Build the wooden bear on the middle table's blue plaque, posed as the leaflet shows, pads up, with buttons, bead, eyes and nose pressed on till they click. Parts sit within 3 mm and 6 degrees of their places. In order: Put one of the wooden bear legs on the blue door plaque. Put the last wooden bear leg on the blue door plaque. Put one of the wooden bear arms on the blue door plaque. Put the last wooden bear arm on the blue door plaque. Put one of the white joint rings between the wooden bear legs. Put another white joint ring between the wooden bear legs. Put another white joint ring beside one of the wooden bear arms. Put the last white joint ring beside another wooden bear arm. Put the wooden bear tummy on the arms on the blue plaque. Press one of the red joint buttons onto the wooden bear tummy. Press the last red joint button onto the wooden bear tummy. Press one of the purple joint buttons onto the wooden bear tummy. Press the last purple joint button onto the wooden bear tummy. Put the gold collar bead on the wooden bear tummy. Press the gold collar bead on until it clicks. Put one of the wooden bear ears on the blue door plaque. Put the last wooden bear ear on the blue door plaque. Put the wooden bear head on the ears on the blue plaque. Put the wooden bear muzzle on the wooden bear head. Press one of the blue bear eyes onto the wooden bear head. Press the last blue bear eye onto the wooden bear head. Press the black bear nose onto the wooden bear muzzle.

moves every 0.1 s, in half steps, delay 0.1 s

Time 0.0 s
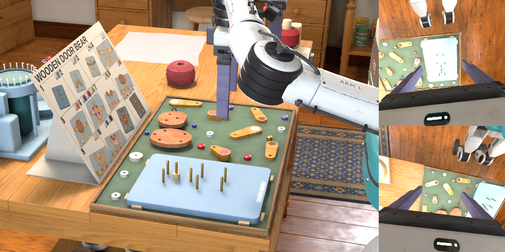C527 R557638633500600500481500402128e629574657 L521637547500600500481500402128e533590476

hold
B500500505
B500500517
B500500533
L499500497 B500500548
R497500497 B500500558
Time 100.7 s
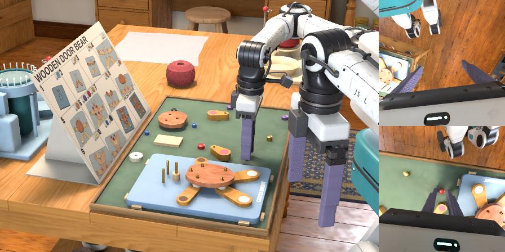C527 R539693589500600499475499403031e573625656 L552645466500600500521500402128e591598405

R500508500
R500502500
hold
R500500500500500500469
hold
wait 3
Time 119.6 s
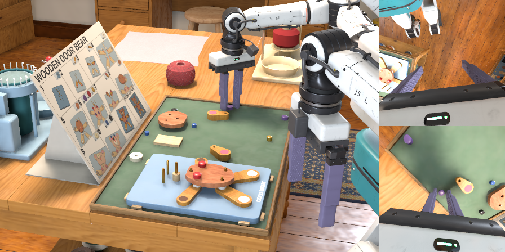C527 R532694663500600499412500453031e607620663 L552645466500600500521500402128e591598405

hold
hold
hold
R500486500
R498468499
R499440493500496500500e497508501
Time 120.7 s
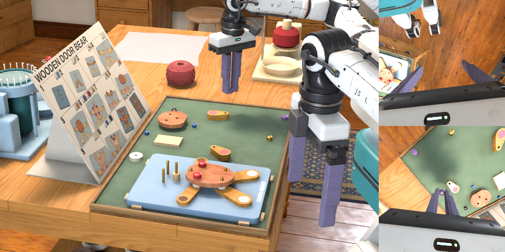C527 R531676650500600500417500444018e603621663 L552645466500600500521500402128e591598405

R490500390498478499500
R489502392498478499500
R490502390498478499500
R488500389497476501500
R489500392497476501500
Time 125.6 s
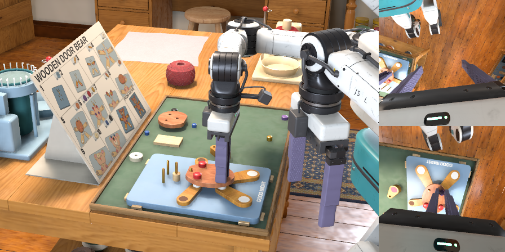C527 R520683545500600500476500403018e535625619 L552645466500600500521500402128e591598405

hold
R500498500
R500488500
R503476503
R510470518
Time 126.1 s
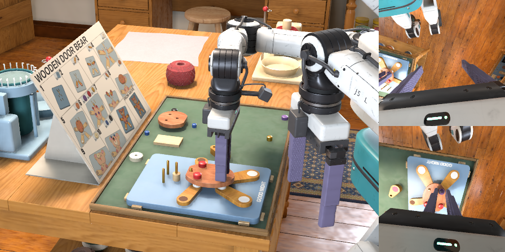C527 R521679546500600500476500403025e535623619 L552645466500600500521500402128e591598405

R518470539
R529482561
R538494576500500500506
R544500588
R546502593
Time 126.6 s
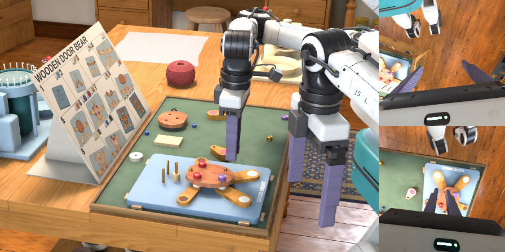C527 R528675560500600499476499403025e542622631 L552645466500600500521500402128e591598405

R545502595
R548500594
R548500594
R547500596
R547500596
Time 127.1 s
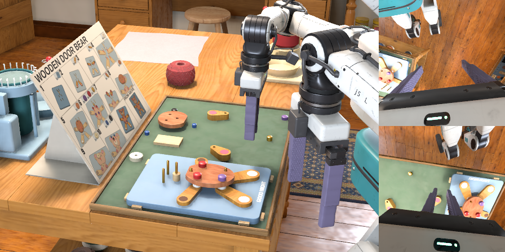C527 R542675589499600499476499403031e574622656 L552645466500600500521500402128e591598405

R548502594
R546500593e632498529
R545500595e635502512
R548500594e630506499
R548500594
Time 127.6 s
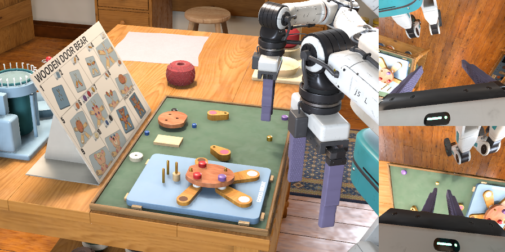C527 R554675613500600499476499403031e605621663 L552645466500600500521500402128e591598405

R545500595
R545502595e604494470
R544504592e594484466
R542512587
R535536568
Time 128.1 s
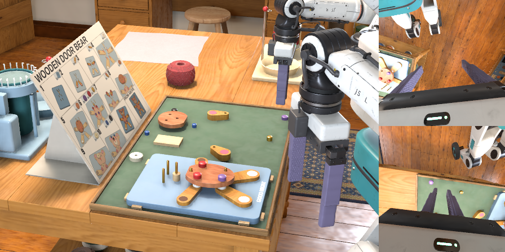C527 R568677640500600499476499403031e641620654 L552645466500600500521500402128e591598405

R522556547
R511552525
R503536508
R500518500
hold
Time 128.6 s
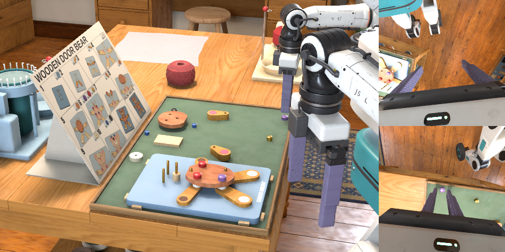C527 R571688647500600499476499403031e646620651 L552645466500600500521500402128e591598405

hold
hold
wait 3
R498508499
R498516499e495508502
R499520497
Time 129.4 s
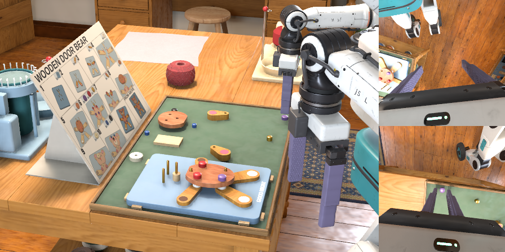C527 R571689647500600500476500403031e645621651 L552645466500600500521500402128e591598405

R499522497
R498522499
R500516500
R500508500
R500502500
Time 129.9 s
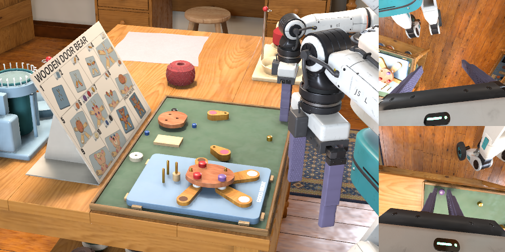C527 R570694646500600500476500403031e645621652 L552645466500600500521500402128e591598405

hold
R500500500500500500469
hold
hold
hold
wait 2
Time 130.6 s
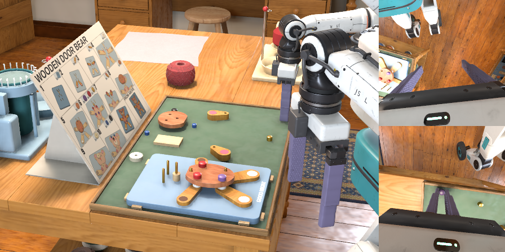C527 R570694646500600500476500403018e645621652 L552645466500600500521500402128e591598405

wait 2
R500486500
R500468500
R498444495e497498503 Le500500500
R493426486e485498509 Le499500502
R479430460e463494518
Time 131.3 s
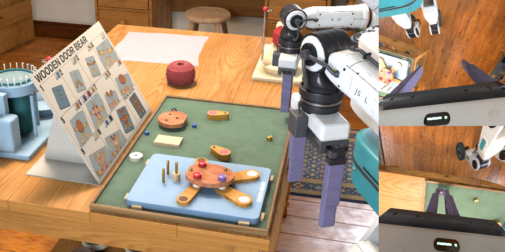C527 R570683645500600500476500403018e644621652 L552645466500600500521500402128e591598405

R464446433e440490530
R455472414e418490536
R452492406e401494534
R451500403e390498529
R449500404e380500523
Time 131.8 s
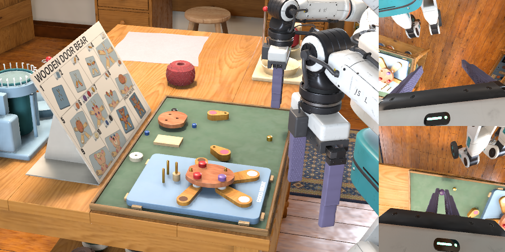C527 R559675625501600501476501403018e627619659 L552645466500600500521500402128e591598405

R450500403e371504514
R451500403e361512501
R451500405
R449500404
R449500404
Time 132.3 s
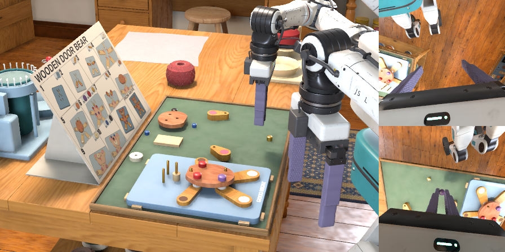C527 R544675596501600500476501403018e582621659 L552645466500600500521500402128e591598405

R451502405
R451502405
R451500403
R451500405
R451500410
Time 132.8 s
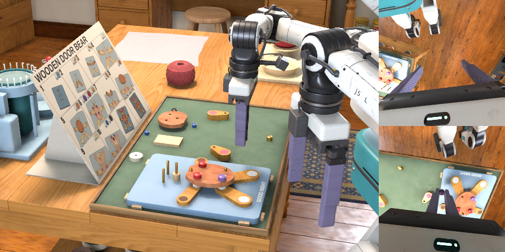C527 R530675570501600500475501403018e550625640 L552645466500600500521500402128e591598405

R458504422
R469510438
R480518462
R491524485
R497518497
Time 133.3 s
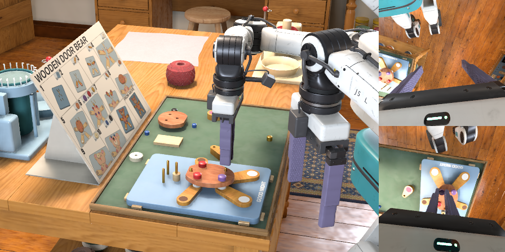C527 R523679555500600500475500403018e540627627 L552645466500600500521500402128e591598405

hold
hold
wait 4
R499502502
R499506502
R500508500
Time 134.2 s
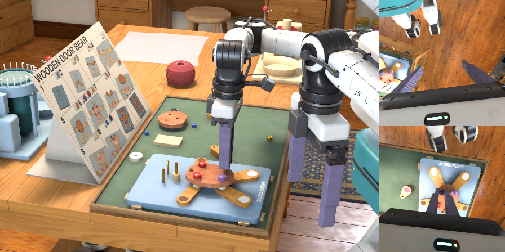C527 R523680556500600500476500403018e540628627 L552645466500600500521500402128e591598405

R500508500
R500510500
R500510500
R500506500
hold
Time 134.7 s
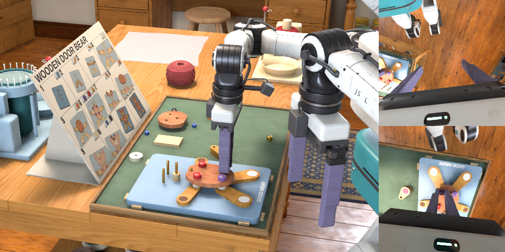C527 R523683556500600500476500403018e540629627 L552645466500600500521500402128e591598405

hold
R500508500
R500512500
R500512500
hold
R500508500
R500504500
R500500500e500494500
R500496500e500492500
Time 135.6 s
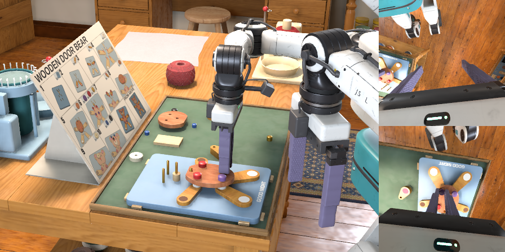C527 R523683556500600500476500403018e540628628 L552645466500600500521500402128e591598405

Re500496500
hold
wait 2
R500496500500500500510
R500496500500500500507
hold
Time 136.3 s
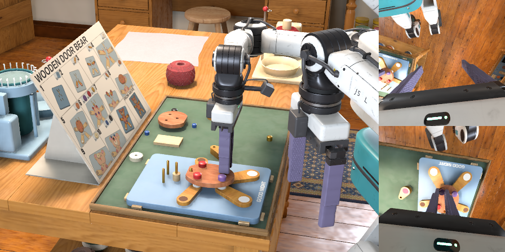C527 R523683556500600500476500403018e540628628 L552645466500600500521500402128e591598405

hold
hold
hold
R500494500
R502482501
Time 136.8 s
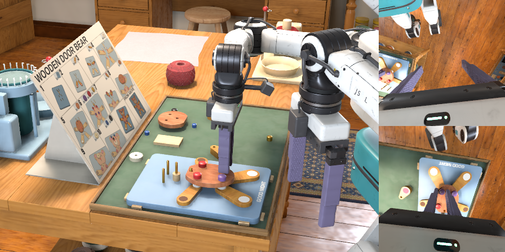C527 R523682556500600500476500403025e540628628 L552645466500600500521500402128e591597405

R507472510
R514468526499498497500
R526476549
R539490570499498497500
R546498582500496496503
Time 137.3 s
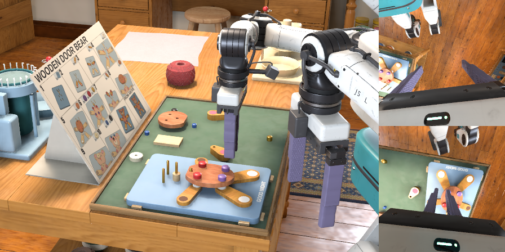C527 R528675566501600499477499403025e547625637 L552645466500600500521500402128e591598405

R550500588501496494500
R551500591501496494500
R553502592501496494500
R553502592501494494500
R553500592500494496500
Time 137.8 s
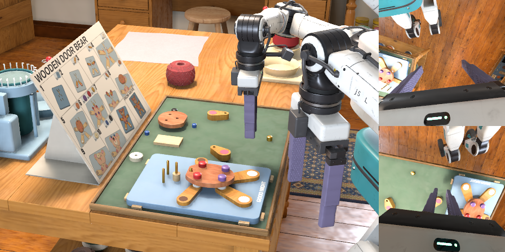C527 R541676588506600498481499402028e568623653 L552645466500600500521500402128e591598405

R551502591500496496500
R549506590501496494500e619490527
R544522577501496494500e604490512
R532548556e581492506
R519556535502498496500e544490500
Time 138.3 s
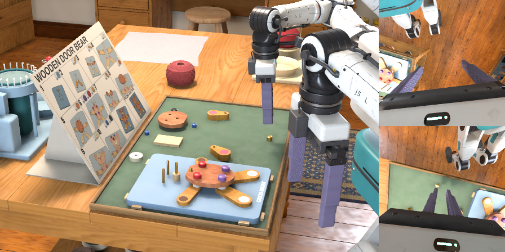C527 R554679611510600498485499401028e602619663 L552645466500600500521500402128e591598405

R509544515
R502526505
hold
hold
R498500499
hold
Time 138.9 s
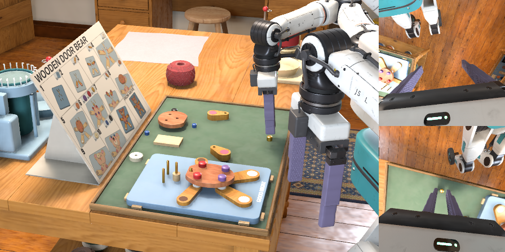C527 R556688615511599498485500401028e608618663 L552645466500600500521500402128e591598405

hold
hold
hold
R500508500
R498516499
R498522499
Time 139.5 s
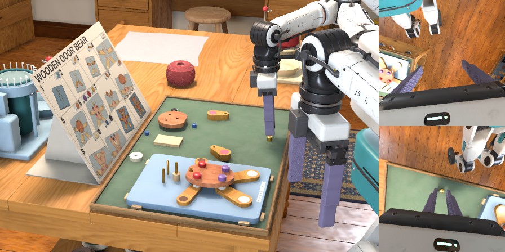C527 R556689614511599498485500401028e607617663 L552645466500600500521500402128e591598405

R498524499
R498520499
R500516500
hold
R500502500
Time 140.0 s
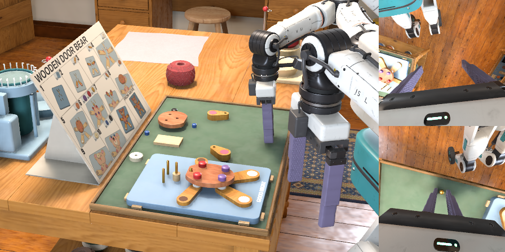C527 R556694614511599498485500401028e606617663 L552645466500600500521500402128e591598405

hold
R500500500500500500472
hold
hold
hold
hold
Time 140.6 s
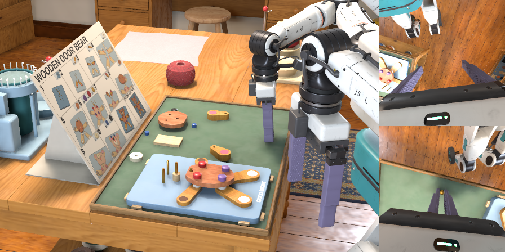C527 R556694614511599498485500401013e606617663 L552645466500600500521500402128e591598405

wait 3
R500486500
R498468499500498500500
R495442496500496500500
R490424489500492500500
R471428467501488498500
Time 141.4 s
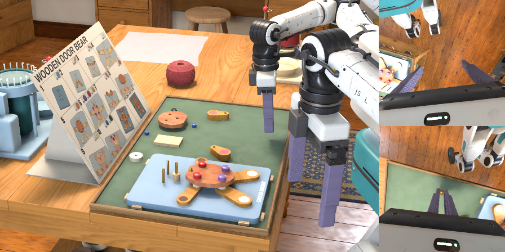C527 R554682613510599498489500401013e605618663 L552645466500600500521500402128e591598405

R451446443501484498500
R436474427501482498500
R431492420498482499500
R428500417497480501500
R427500419499480502500e385510444
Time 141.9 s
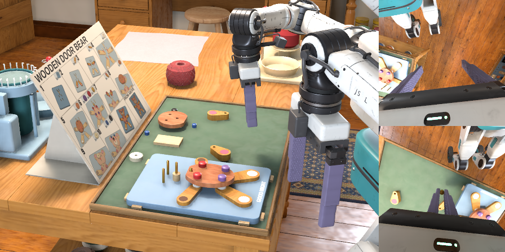C527 R540675596512599500503500400013e578623658 L552645466500600500521500402128e591598405

R429500420499480502500
R429500420499480502500
R429502420499480502500
R427500419499480502500e425488422
R429500420499480502500e436470423 Le500500500
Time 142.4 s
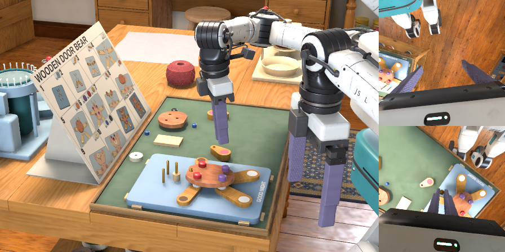C527 R520675574512599502523500403013e549625639 L552645466500600500521500402128e591598405

R430500422498482504500e446470421
R437504434498486504500e459484431
R451510449498490504500
R470520469498494504500
R486526487499496502500
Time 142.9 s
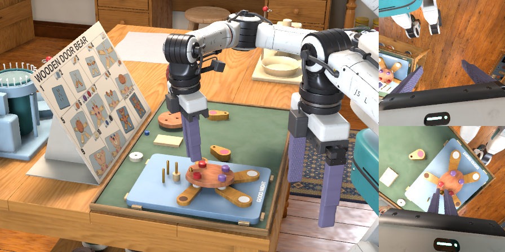C527 R504677556511599504536500407013e534621617 L552645466500600500521500402128e591598405

R495518498
hold
hold
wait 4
R500504500
R500508500
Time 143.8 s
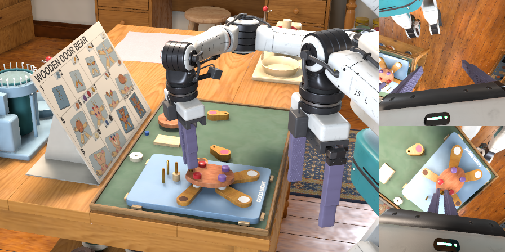C527 R503680555511599504537500407013e534622617 L552645466500600500521500402128e591598405

R500508500
R500508500
R500510500
R500510500
hold
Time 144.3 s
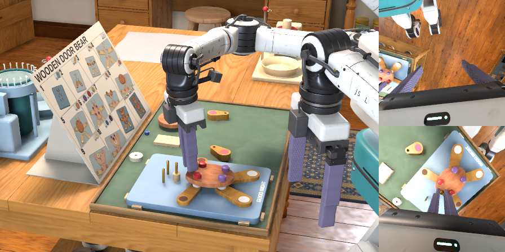C527 R503682555510599504537500407013e534623617 L552645466500600500521500402128e591598405

R500502500
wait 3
R500500500500500500510
R500500500500500500507
hold
hold
R500498500499500502500
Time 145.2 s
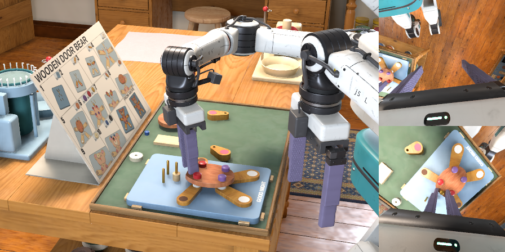C527 R503682555510599504537500407020e534623617 L552645466500600500521500402128e591598405

R500492500498500505500
R500486500496500509500
R500484500496500514500
R500484500494500513500
R500490500
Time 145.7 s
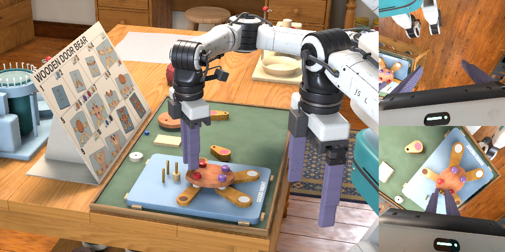C527 R503680555502600501537500407020e536622620 L552645466500600500521500402128e591598405

R500496500499500502500
hold
R500500500500500500480
hold
hold
hold
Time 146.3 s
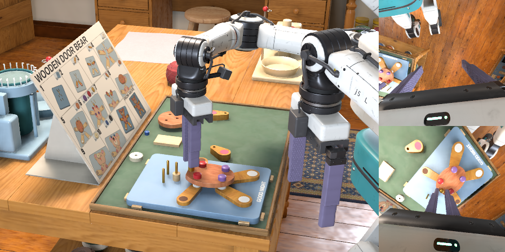C527 R503679555500600500537500407014e536622622 L552645466500600500521500402128e591598405

hold
hold
R500502500
R500506500
R500510500
R500510500
